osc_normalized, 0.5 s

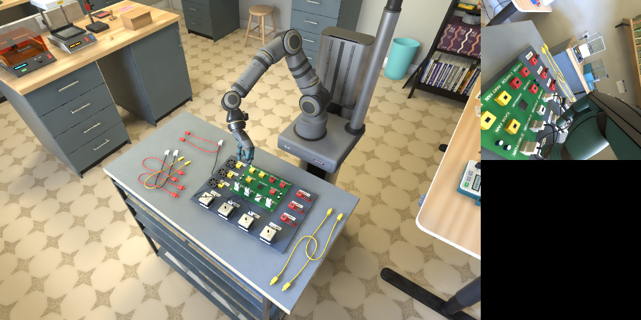R 461 -64 981, 35 0 -94, 21 97 8, 19, tips 13 17 104, 13 61 105, 5 37 62. Base. Camera 1006 405 1758, -51 -45 -73, -62 78 -5

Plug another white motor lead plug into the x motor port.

[-0.071, -0.480, -0.034, 0.054, 0.427, -0.357, 0.52, 0.000, 0.000, 0.000, 0.000, 0.000, 0.000, 0.000, 0.000, 0.000, 0.000, 0.000, 0.000]
